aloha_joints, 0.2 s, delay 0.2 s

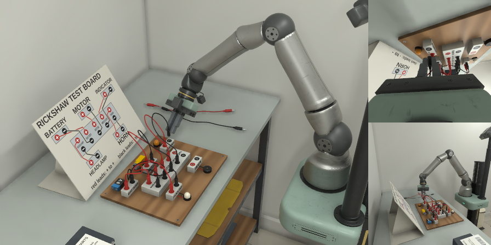R joints 13 31 8 103 49 51 -116, 585 72 82, 17 62 -76, -97 26 0, 10. Torso joints 440. Camera -100 1265 1048, 39 -73 -56, -89 -46 -2
[0.236, 0.542, 0.132, 1.805, 0.857, 0.892, -2.024, 0.09, 0.440]

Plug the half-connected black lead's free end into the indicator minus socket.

[0.263, 0.571, 0.150, 1.814, 0.893, 0.887, -2.077, 0.00, 0.440]
